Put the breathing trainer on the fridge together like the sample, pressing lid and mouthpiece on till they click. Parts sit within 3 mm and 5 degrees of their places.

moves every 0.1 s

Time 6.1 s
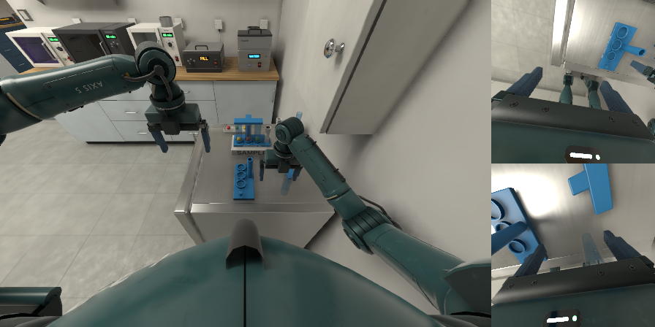C547 R528621342499600501600501501110e570595286 L457580334500600500600500501110e394533295 E500548

hold
R492500504501496500500e500495506
R479499510502491500500e499487515
R468493511503488500500e497480521
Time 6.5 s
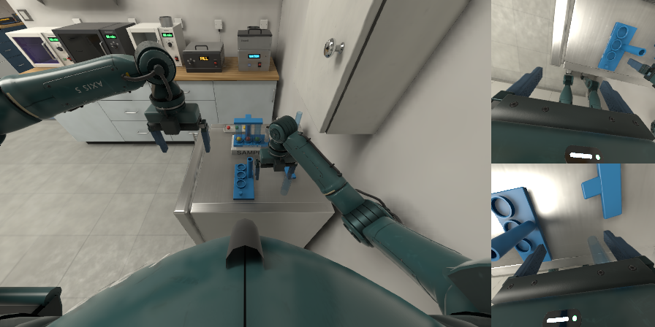C547 R522621344500600502600500510110e570592289 L457579334500600500600500501110e394533295 E500548

R460484505503488501500e494475524
R463471504503489501500e495468527
R474459510503489501500e498460529
R483457514503491501500e500457527
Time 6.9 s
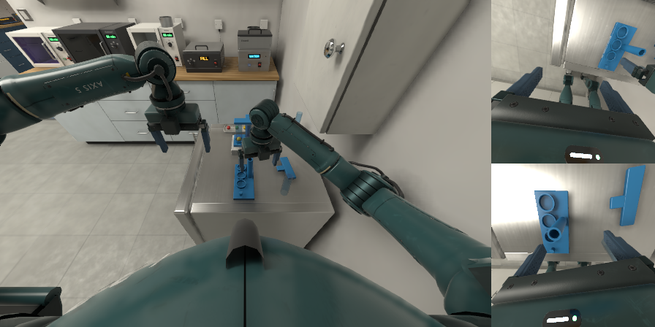C547 R509607347498600507596500527110e568579300 L457580334500600500600500501110e394533295 E500548

R488461513502493501500e500459522
R492474508501495500500e500471514
R496488504
hold
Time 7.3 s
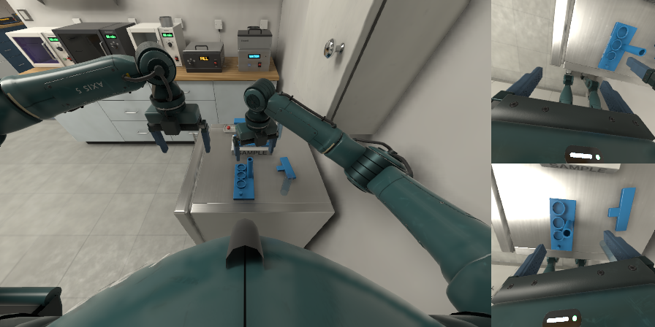C547 R506599350498600508595499532110e567567306 L457580334500600500600500501110e394533295 E500548

hold
hold
B500502498
B499506494
B498511488
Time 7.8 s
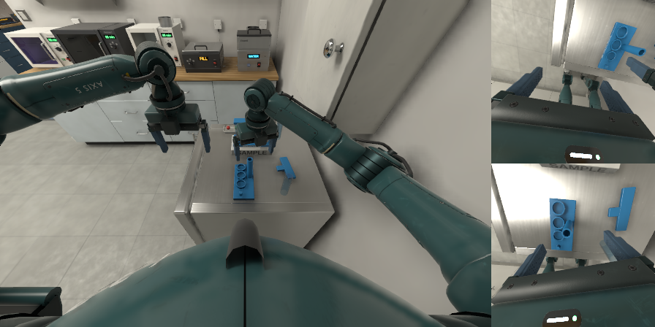C547 R506599350498600508595500532110e567567306 L457580334500600500600500501110e394533295 E500548

B497517481
B497522475
B496527470
B496531467
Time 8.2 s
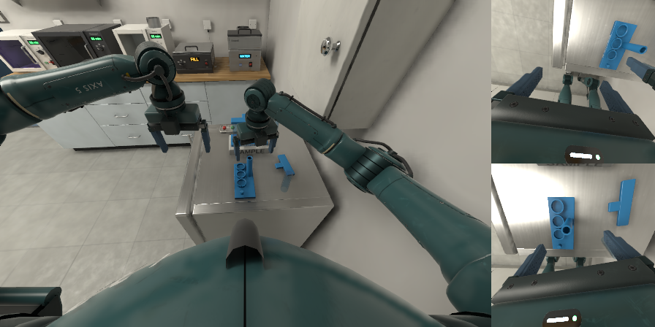C547 R506599350498600508595500532110e567567306 L457580334500600500600500501110e394533295 E500548

R500500500 B495534463
B495536461
B495537460
B496537460
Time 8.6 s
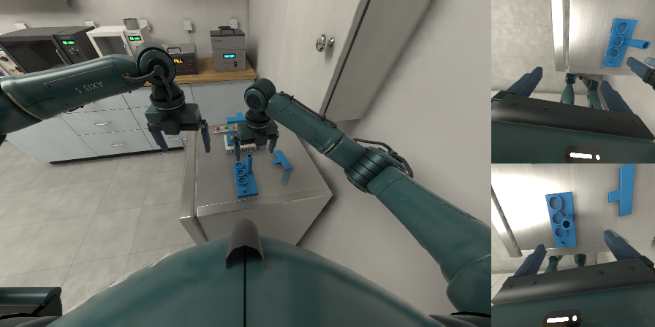C547 R506599350498600508595500532110e567567305 L457580334500600500600500501110e393533296 E500548

B496536460
B495534461
B495532465
B496529469
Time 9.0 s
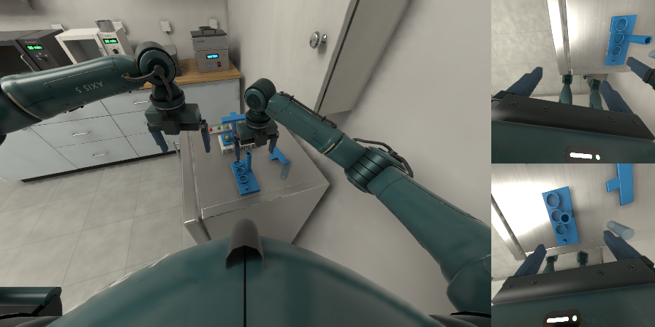C547 R506599350498600508595500532110e567567306 L457580334500600500600500501110e394533295 E500548

B497524473
B497519478
B498514485
B499508491
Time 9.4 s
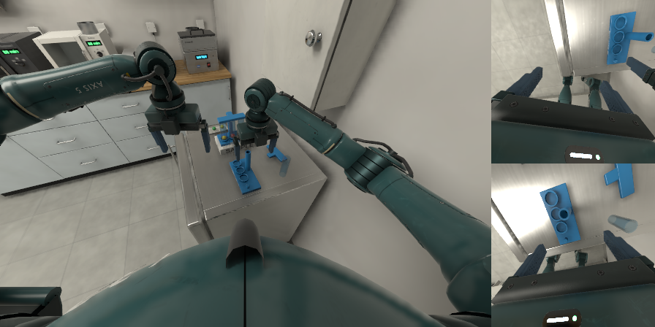C547 R506599350498600508595500532110e567567306 L457580334500600500600500501110e394533295 E500548

B499504496
B497504494
B494510486
B490517477
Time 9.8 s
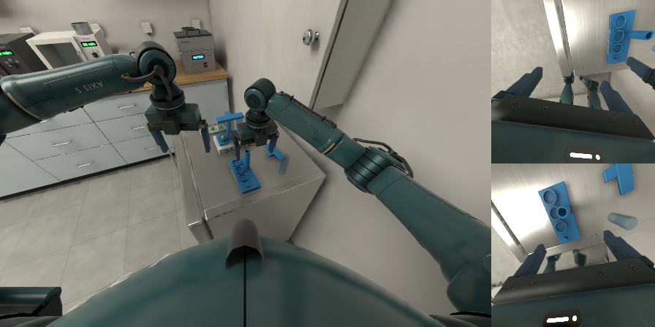C547 R506599350497600508595500532110e567567306 L457580334500600500600500501110e394533295 E500548

B487523469
B484528463
B482532457
B480535453
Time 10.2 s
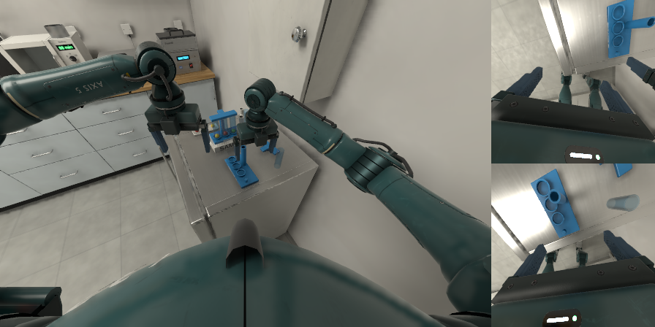C547 R506599350497600508595500532110e567567306 L457580334500600500600500501110e394533295 E500548

B479537451
B479537451
B480536452
B481534454
